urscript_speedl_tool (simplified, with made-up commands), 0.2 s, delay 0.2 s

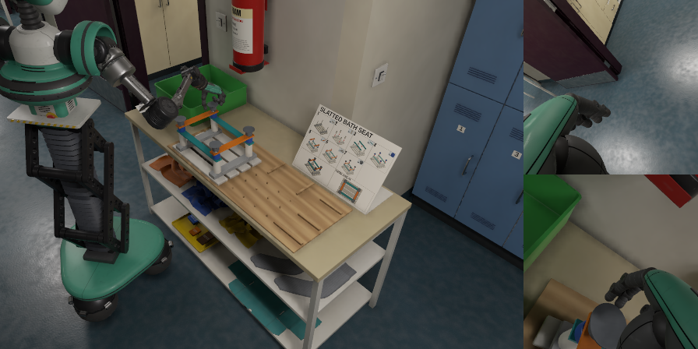R -212 1036 1720, 0 100 0, 81 0 59, 63, tips 15 8 124, 24 86 126, 6 86 125, -10 40 66, -21 39 60. L -1096 889 1807, 0 100 -1, -14 0 -99, 96, tips 15 12 123, 21 -106 124, 4 -106 125, -13 -107 122, -28 -104 102. Base. Camera 1220, 1 65 76, 100 -2 0

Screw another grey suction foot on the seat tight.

right: speedl(in_tool([-0.006, 0.002, 0.001, 0.00, 0.00, 0.00]), a=5)
right: rq_move(105)
right: set_thumb([-0.001, 0.028, 0.000])
right: set_index([0.000, -0.022, 0.000])
right: set_middle([0.000, -0.024, 0.000])
right: set_ring([0.000, 0.000, 0.000])
right: set_little([0.000, 0.000, 0.000])
left: speedl(in_tool([0.000, 0.000, 0.000, 0.00, 0.00, 0.00]), a=5)
left: rq_move(0)
left: set_thumb([0.000, 0.000, 0.000])
left: set_index([0.000, 0.000, 0.000])
left: set_middle([0.000, 0.000, 0.000])
left: set_ring([0.000, 0.000, 0.000])
left: set_little([0.000, 0.000, 0.000])
set_base([0.000, 0.000, 0.00])
